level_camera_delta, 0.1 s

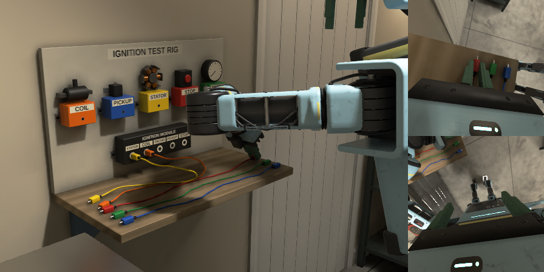R 365 30 1208, 0 100 0, 81 0 58, 110. L 158 430 1345, 42 82 39, 70 -2 -71, 12. Camera 1383, 0 26 96, 100 0 0

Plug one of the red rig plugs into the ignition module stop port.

R500500500500500500500 L498466500501489501488
